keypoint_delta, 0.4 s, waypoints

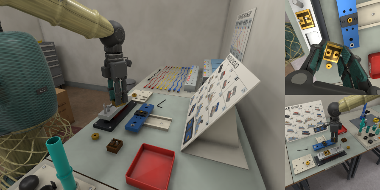R -102 242 513, 0 100 0, 61 0 -79, 38. Camera 372, -1 41 91, 100 2 0

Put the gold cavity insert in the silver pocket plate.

R511513529517500464484500539
